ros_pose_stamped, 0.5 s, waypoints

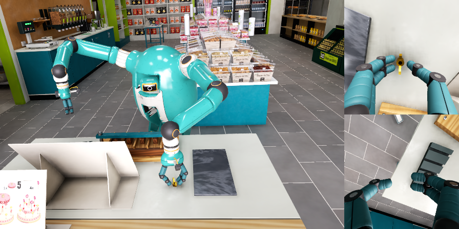R 456 -313 164, 0 0 -100, 50 87 0, 36, tips 0 -27 130, 12 26 131, -12 26 130. L 536 413 22, 0 0 -100, 72 -69 0, 24, tips 0 20 145, 12 -22 146, -12 -21 146. Base. Camera 1239 892 696, -76 -51 -40, -53 84 -5
right_pose: {position: {x: 0.4556, y: -0.3126, z: 0.1640}, orientation: {x: -0.258, y: -0.966, z: 0.001, w: 0.000}}
right_gripper: {position: 0.0362}
right_thumb: {thumb_x: 0.0000, thumb_y: -0.0273, thumb_z: 0.1296}
right_index: {index_x: 0.0115, index_y: 0.0258, index_z: 0.1307}
right_middle: {middle_x: -0.0115, middle_y: 0.0262, middle_z: 0.1305}
left_pose: {position: {x: 0.5358, y: 0.4133, z: 0.0223}, orientation: {x: -0.919, y: -0.394, z: 0.001, w: 0.001}}
left_gripper: {position: 0.0244}
left_thumb: {thumb_x: 0.0000, thumb_y: 0.0199, thumb_z: 0.1453}
left_index: {index_x: 0.0115, index_y: -0.0217, index_z: 0.1461}
left_middle: {middle_x: -0.0115, middle_y: -0.0214, middle_z: 0.1460}
base: {forward: 0.0000, left: 0.0000, turn_left: 0.000}

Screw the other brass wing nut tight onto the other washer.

right_pose: {position: {x: 0.4555, y: -0.3128, z: 0.1641}, orientation: {x: -0.258, y: -0.966, z: 0.000, w: -0.001}}
right_gripper: {position: 0.0363}
right_thumb: {thumb_x: 0.0000, thumb_y: -0.0280, thumb_z: 0.1296}
right_index: {index_x: 0.0115, index_y: 0.0253, index_z: 0.1306}
right_middle: {middle_x: -0.0115, middle_y: 0.0259, middle_z: 0.1304}
left_pose: {position: {x: 0.5358, y: 0.4133, z: 0.0163}, orientation: {x: -0.919, y: -0.394, z: 0.000, w: 0.001}}
left_gripper: {position: 0.0100}
left_thumb: {thumb_x: 0.0000, thumb_y: 0.0123, thumb_z: 0.1453}
left_index: {index_x: 0.0115, index_y: -0.0142, index_z: 0.1461}
left_middle: {middle_x: -0.0115, middle_y: -0.0139, middle_z: 0.1460}
base: {forward: -0.0002, left: 0.0001, turn_left: 0.000}
